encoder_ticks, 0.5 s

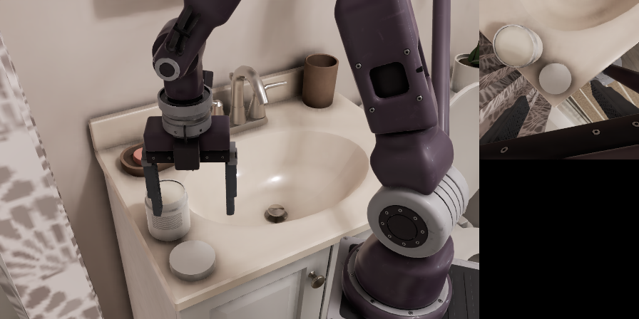R joints 21 20 20 129 -13 33 -99, 403 -74 130, -1 -1 -100, -95 -30 1, 97. Camera 184 431 620, 23 -77 -60, -96 -28 0
2289,2278,2275,3513,1895,2425,927,97

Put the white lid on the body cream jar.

2249,2325,2285,3535,1831,2359,892,97
